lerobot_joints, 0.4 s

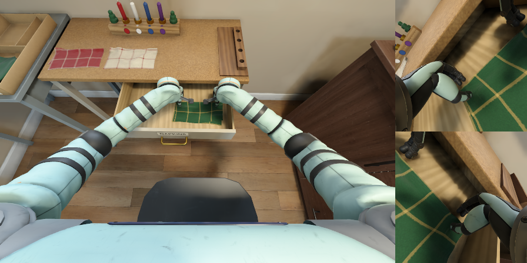R joints 47 24 -41 86 42 -87 74, 570 -89 677, -8 0 -100, 100 5 -8, 27, tips 13 19 104, 18 58 105, 3 59 106. L joints 49 24 -43 85 42 -87 75, 572 85 677, -8 1 -100, -100 5 8, 26, tips 13 -20 104, 18 -59 105, 3 -59 106. Torso joints 169. Base. Head 0 55. Camera 176 0 1258, 37 0 -93, 0 -100 0
{"right_j1.pos": 47.3, "right_j2.pos": 24.2, "right_j3.pos": -41.4, "right_j4.pos": 86.4, "right_j5.pos": 41.7, "right_j6.pos": -87.2, "right_j7.pos": 74.2, "right_grip.pos": 33, "right_thumb_x.pos": 12.6, "right_thumb_y.pos": 19.4, "right_thumb_z.pos": 103.9, "right_index_x.pos": 17.7, "right_index_y.pos": 58.5, "right_index_z.pos": 105.1, "right_middle_x.pos": 3.1, "right_middle_y.pos": 59.0, "right_middle_z.pos": 105.7, "left_j1.pos": 48.7, "left_j2.pos": 24.2, "left_j3.pos": -42.9, "left_j4.pos": 85.4, "left_j5.pos": 42.2, "left_j6.pos": -87.1, "left_j7.pos": 75.3, "left_grip.pos": 33, "left_thumb_x.pos": 12.9, "left_thumb_y.pos": -19.9, "left_thumb_z.pos": 104.0, "left_index_x.pos": 17.9, "left_index_y.pos": -59.2, "left_index_z.pos": 105.4, "left_middle_x.pos": 3.5, "left_middle_y.pos": -58.6, "left_middle_z.pos": 105.5, "t1.pos": 169.2, "forward.pos": 0.0, "left.pos": 0.0, "turn_left.pos": 0.0, "pan.pos": 0.1, "tilt.pos": 55.0}

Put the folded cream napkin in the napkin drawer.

{"right_j1.pos": 47.6, "right_j2.pos": 24.1, "right_j3.pos": -41.3, "right_j4.pos": 86.2, "right_j5.pos": 41.9, "right_j6.pos": -87.3, "right_j7.pos": 74.0, "right_grip.pos": 34, "right_thumb_x.pos": 12.3, "right_thumb_y.pos": 18.5, "right_thumb_z.pos": 104.4, "right_index_x.pos": 17.8, "right_index_y.pos": 58.5, "right_index_z.pos": 105.1, "right_middle_x.pos": 3.1, "right_middle_y.pos": 59.1, "right_middle_z.pos": 105.6, "left_j1.pos": 48.9, "left_j2.pos": 24.2, "left_j3.pos": -42.7, "left_j4.pos": 85.3, "left_j5.pos": 42.5, "left_j6.pos": -87.2, "left_j7.pos": 75.1, "left_grip.pos": 33, "left_thumb_x.pos": 13.0, "left_thumb_y.pos": -19.7, "left_thumb_z.pos": 104.1, "left_index_x.pos": 17.8, "left_index_y.pos": -59.7, "left_index_z.pos": 105.0, "left_middle_x.pos": 3.4, "left_middle_y.pos": -58.5, "left_middle_z.pos": 105.5, "t1.pos": 169.2, "forward.pos": -0.1, "left.pos": -0.1, "turn_left.pos": 0.0, "pan.pos": 0.1, "tilt.pos": 55.0}
